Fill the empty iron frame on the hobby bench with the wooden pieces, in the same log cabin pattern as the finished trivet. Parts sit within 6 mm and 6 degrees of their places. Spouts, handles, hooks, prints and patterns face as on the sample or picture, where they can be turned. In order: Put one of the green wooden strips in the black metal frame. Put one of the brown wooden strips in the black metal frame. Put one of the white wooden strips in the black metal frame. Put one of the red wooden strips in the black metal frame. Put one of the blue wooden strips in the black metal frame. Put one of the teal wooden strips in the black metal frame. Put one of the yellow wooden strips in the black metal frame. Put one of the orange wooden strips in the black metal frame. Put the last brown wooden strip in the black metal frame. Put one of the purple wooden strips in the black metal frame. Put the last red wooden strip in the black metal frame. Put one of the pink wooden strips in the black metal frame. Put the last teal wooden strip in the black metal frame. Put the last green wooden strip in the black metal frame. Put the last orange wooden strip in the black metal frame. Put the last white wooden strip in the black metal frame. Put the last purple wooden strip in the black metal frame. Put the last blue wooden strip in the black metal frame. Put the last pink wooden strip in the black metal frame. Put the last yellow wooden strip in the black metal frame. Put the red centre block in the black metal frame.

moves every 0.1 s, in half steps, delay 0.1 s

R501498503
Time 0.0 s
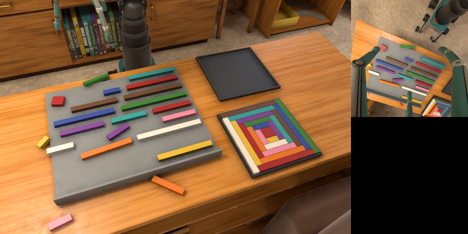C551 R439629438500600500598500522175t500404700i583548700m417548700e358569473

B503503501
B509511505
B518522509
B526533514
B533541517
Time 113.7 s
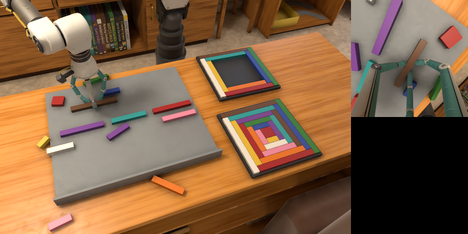C551 R436689411500600500467500594029t500484701i519513700m481513700e374609475

Rt500509497i500493498m500493498
Rt500509497m501492499
hold
R505482503500498500500
R511456505500496500500
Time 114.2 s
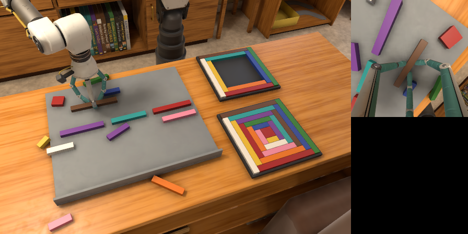C551 R436689411500600500467500594028t500484700i519512699m481512699e374609475

R535438514500488500500
R573438527500478500500e514474469
R607452541500470500500
R628468548500466500500
R637482552501462498500
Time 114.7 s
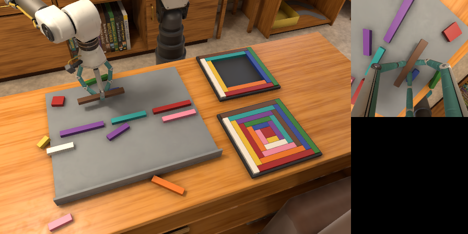C551 R451678417500600500453500588028t500484700i519512699m481512699e378604468

R639490553501460498500
R639494553503458499500
R639496553503458499500
R639498553503456499500
R639498553502456496500
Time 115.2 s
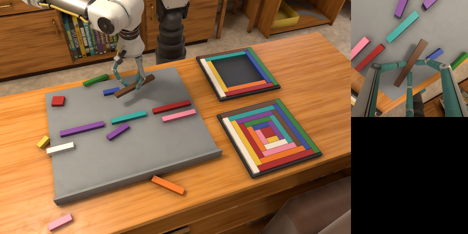C551 R477678426500600501431499572028t500484700i519512699m481512699e394597448

R638498555502454496500
R636498554502454496500
R639498553501454498500
R639498553501454498500
R639498553501454498500
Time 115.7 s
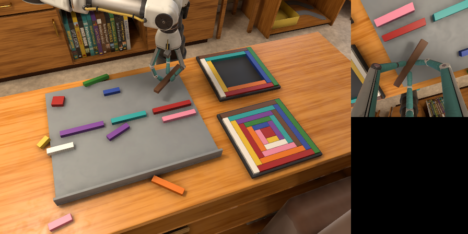C551 R505678437500600502411500546028t500484700i519512699m481512699e421593431

R639498553501454498500
R637498552501454498500e656420477
R639498553501454498500e657420489
R638496550501456498500e651440497
R637496552503458499500e645492496
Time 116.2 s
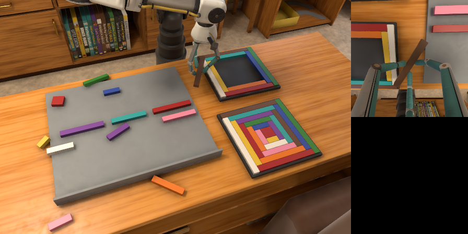C551 R534678447500600503401499514028t500484700i519512699m481512699e455582425

R637498552503458499500e641510501
R637500552501460498500e637516508
R637502552501462498500e637520517
R636504554501462498500e634524525
R621512547501468498500e622530528
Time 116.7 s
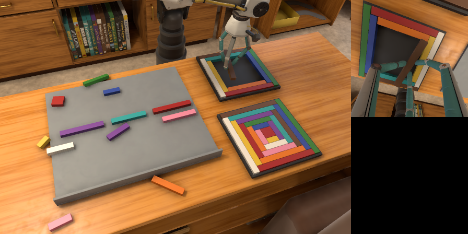C551 R563678458499600504401499484028t500484700i519512699m481512699e486585427

R595524537501476498500e595532524
R562526524501484498500e559526516
R531518514
hold
hold
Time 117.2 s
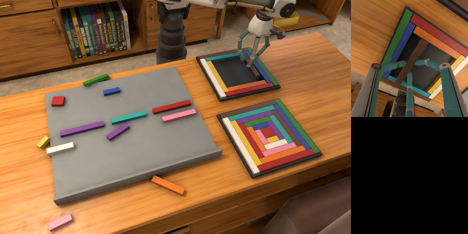C551 R579682464498600505405500470028t500484700i519512699m481512699e499589431

hold
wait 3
R499500502
hold
hold
R502508501
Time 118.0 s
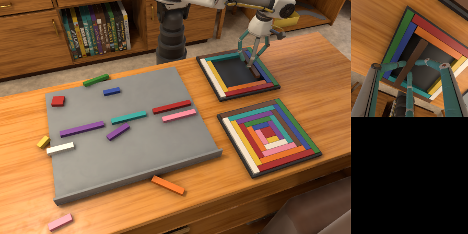C551 R579682464499600505405500470028t500484700i519512699m481512699e498589431

R502516501502498501500
R502520501
R503518499
R502510496
R503506495
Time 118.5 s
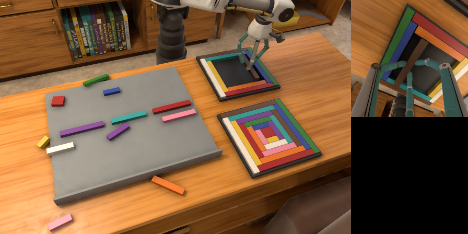C551 R579686463498600506405500469028t500484700i519512699m481512699e499591430

R503504499495500497500
R501506503491500496500
R499512506
R499518506494500499500
R499516506
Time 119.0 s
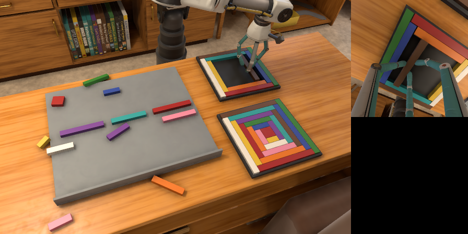C551 R579688463500600502405501469028t500484701i519512699m480512699e499591430

hold
hold
hold
hold
Rt500503499i500499500m500499500
Rt500499500i500499500m500500501
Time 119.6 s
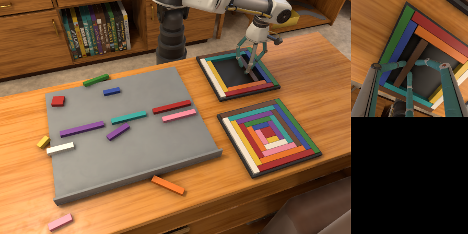C551 R579689463500600501405500469029t500484701i519512699m480512699e500591431

Ri501500500m499500500
Rt500499500i502501500m498500500
Rt500499500i503501500m497501500
Rt500498500i503501500m497501500
hold
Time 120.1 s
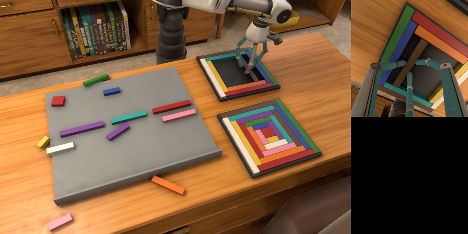C551 R579689463500600501405500469035t500480701i522514699m477514700e500591431

Rt500496499m500500499
R499498502503500495500t500496499i499499500m502499499
R497496501504500486500i498498500m503498500
R494494499506500477500t500499500
R492494498509502467500t500501500i498498501
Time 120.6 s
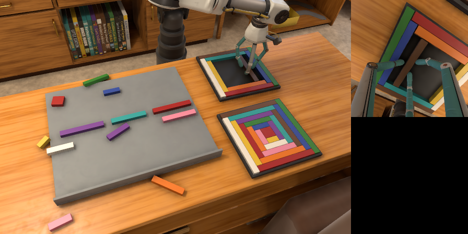C551 R579689463508600504405509469035t500476700i521512699m480512700e495592429

R490494498511502461500
R491496500512502459500i499499500
R498496504510500465500
R512496508506500478500
R522496510
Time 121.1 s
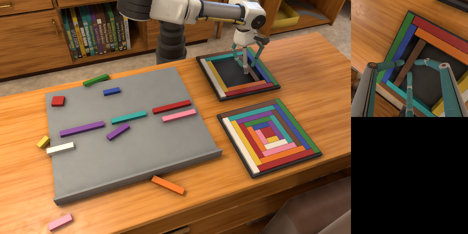C551 R580688463531594510410533471033t500477700i520511699m480512700e478597423

R528498511
R526498510
R520500509
R513498506
hold
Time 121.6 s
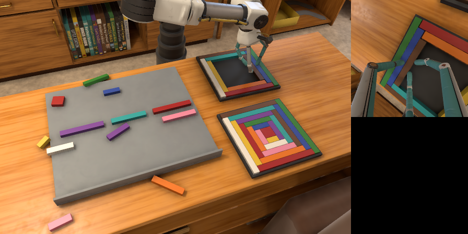C551 R584688465532594510410533471033t500477700i519512699m480512700e482598424

hold
hold
R497498501t500496500i504501501m497501500
R494494499i505501501m496501500
R488474497500502500500i504501500
R479452493500506500500i501501500m499500500e470466499
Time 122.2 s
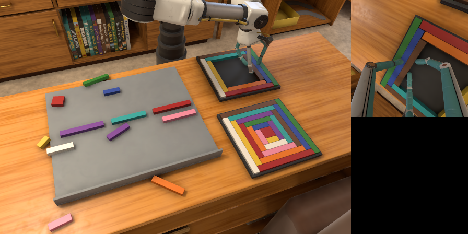C551 R583687464532594510410533471041t500473700i524513700m477513700e481597423

R449444477499514502500e442456497
R416452461499522506500i499500500m501500500
R390468447499528506500
R379480442498532508500
R376488440498534508500
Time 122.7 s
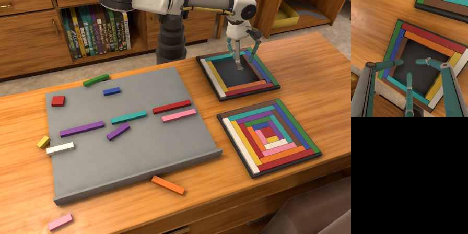C551 R566678455531595505406531485041t500473700i523513700m477513700e463589423

R376492440500534509500e378486512
R378496439500534509500e380492517
R378498439500536509500e379492523
R377500441499538511500
R378498439501538512500
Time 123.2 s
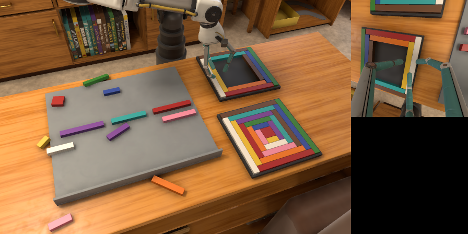C551 R540678442526597497404526510040t500473700i523513700m477513700e437587426

R378498439502538510500
R378496439502538510500e387508545
R376498438502540510500e389510550
R376498438502540510500e399512552
R376498438504540511500
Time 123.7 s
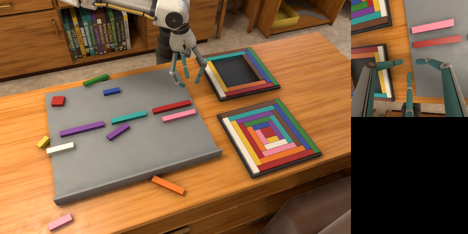C551 R511678426517598493410519540040t500473700i523513700m477513700e413589436

R377498437504540511500
R379498437505540509500
R379498437505540509500
R377496437505540509500e430522556
R376496438505540509500e438520553
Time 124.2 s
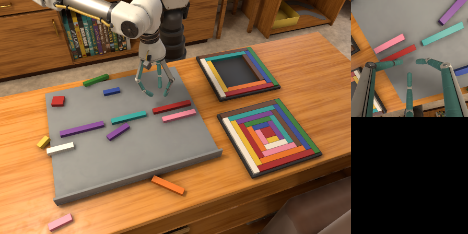C551 R487678414510599493423512563040t500473700i523513700m477513700e396594447

R376498438505540509500e443522551
R376500438506538507500e450524545
R378498435506536507500e458524542
R378496435506536507500e467520538
R377498437506534507500e472516531
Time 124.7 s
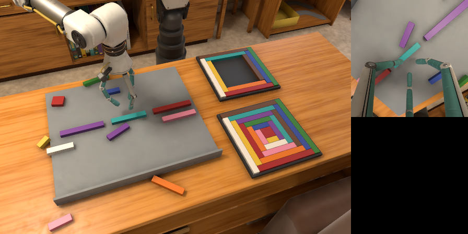C551 R460678400504600496443506582040t500473700i523513700m477513700e386598457

R377502437506534505500e477514525
R377506437505532504500e484512519
R380512440505530504500
R404524451503524503500
R434534467503518503500
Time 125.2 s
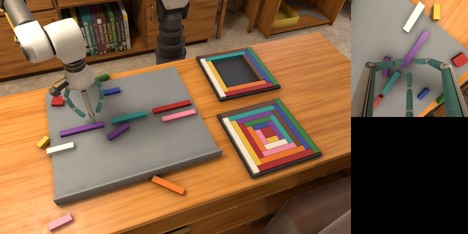C551 R435680387501600500462501593040t500473700i523513700m477513700e383601461

R466528484
hold
R497502501
hold
hold
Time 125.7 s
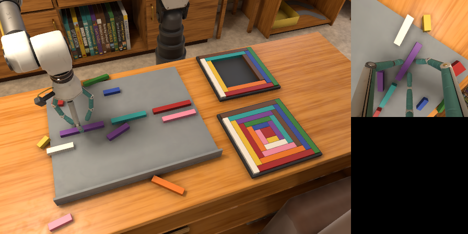C551 R430684385500600500466500594040t500473700i523513700m477513700e383602461

hold
hold
hold
R503496503
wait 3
R502510501
R502524501500502500500
R502528501
